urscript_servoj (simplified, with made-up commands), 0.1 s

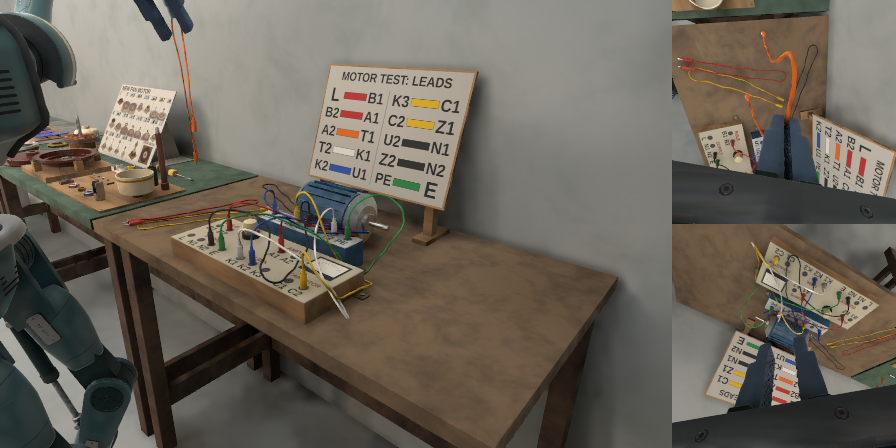R joints 124 58 -84 108 113 -87 -25, 426 -195 468, 35 34 -87, -93 19 -31, 20. L joints 23 126 10 104 120 -102 -52, 308 445 509, 23 18 -96, 88 38 28, 3. Torso joints 452. Base. Camera 556 -858 456, 11 92 -37, 99 -11 0
right: servoj([2.1652, 1.0163, -1.4707, 1.8921, 1.9779, -1.5223, -0.4448])
right: rq_move(208)
left: servoj([0.4039, 2.1929, 0.1677, 1.8080, 2.0877, -1.7782, -0.9132])
left: rq_move(248)
set_torso([0.452])
set_base([0.000, 0.000, 0.0000])

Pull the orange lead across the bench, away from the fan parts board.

left: servoj([0.4087, 2.2035, 0.1690, 1.8004, 2.0909, -1.7754, -0.9198])
left: rq_move(255)
set_base([0.000, 0.000, 0.0002])
